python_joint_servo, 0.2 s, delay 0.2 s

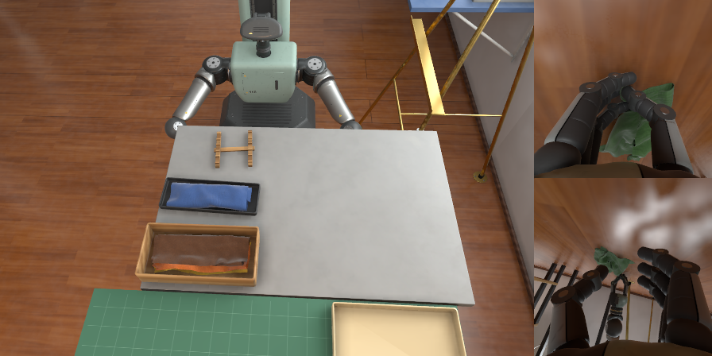R joints 81 30 -123 87 -11 3 -40, 588 -19 93, 24 62 -75, -95 0 -31, 40, tips 0 -30 145, 23 28 146, 0 28 147, -23 28 147. L joints 77 33 -119 55 -47 8 -61, 637 347 21, 12 -3 -99, 99 -2 12, 0, tips 0 7 144, 23 8 143, 0 -8 149, -23 6 143. Torso joints 55. Base. Camera 1513 134 1870, -54 -6 -84, -5 100 -4
right.servo_j([1.411, 0.528, -2.152, 1.516, -0.189, 0.058, -0.706])
right.gripper.move(0.040)
right.move_thumb(0.000, -0.030, 0.145)
right.move_index(0.023, 0.028, 0.146)
right.move_middle(0.000, 0.028, 0.147)
right.move_ring(-0.023, 0.028, 0.147)
left.servo_j([1.348, 0.572, -2.072, 0.961, -0.825, 0.140, -1.073])
left.gripper.move(0.000)
left.move_thumb(0.000, 0.007, 0.144)
left.move_index(0.023, 0.008, 0.143)
left.move_middle(0.000, -0.008, 0.149)
left.move_ring(-0.023, 0.006, 0.143)
torso.move(0.055)
base.move(0.000, 0.000, 0.000)

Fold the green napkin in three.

right.servo_j([1.412, 0.528, -2.152, 1.517, -0.190, 0.057, -0.706])
right.gripper.move(0.041)
left.servo_j([1.397, 0.608, -2.095, 1.047, -0.820, 0.124, -1.037])
left.move_thumb(0.000, -0.008, 0.137)
left.move_middle(0.000, 0.008, 0.142)
left.move_ring(-0.023, 0.007, 0.143)
